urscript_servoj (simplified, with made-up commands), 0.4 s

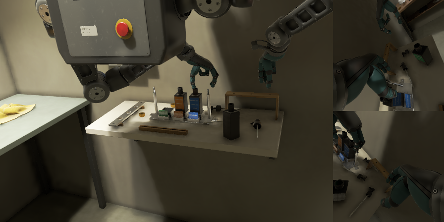R joints 23 101 -55 135 46 -29 43, 376 -341 203, -1 -1 -100, 94 34 -1, 52, tips 15 13 124, 24 80 125, 7 80 126, -10 40 66. L joints 19 7 -55 115 10 -83 0, 384 -96 182, 14 11 -98, -54 84 1, 62, tips 15 -8 124, 23 -85 125, 7 -85 125, -10 -40 66. Torso joints 623. Base. Camera -694 -448 545, 83 41 -38, 40 -91 -10
right: servoj([0.4076, 1.7657, -0.9680, 2.3641, 0.8007, -0.5099, 0.7463])
right: rq_move(118)
right: set_thumb([0.015, 0.013, 0.124])
right: set_index([0.024, 0.080, 0.125])
right: set_middle([0.007, 0.080, 0.126])
right: set_ring([-0.010, 0.040, 0.066])
left: servoj([0.3248, 0.1235, -0.9588, 2.0120, 0.1756, -1.4493, 0.0064])
left: rq_move(91)
left: set_thumb([0.015, -0.008, 0.124])
left: set_index([0.023, -0.085, 0.125])
left: set_middle([0.007, -0.085, 0.125])
left: set_ring([-0.010, -0.040, 0.066])
set_torso([0.623])
set_base([0.000, 0.000, 0.0000])

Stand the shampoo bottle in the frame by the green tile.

right: rq_move(119)
right: set_thumb([0.015, 0.014, 0.124])
right: set_index([0.024, 0.081, 0.125])
left: servoj([0.3966, 0.0932, -0.9791, 1.9288, 0.4181, -1.4030, -0.2113])
left: rq_move(90)
set_base([0.000, 0.000, 0.0003])
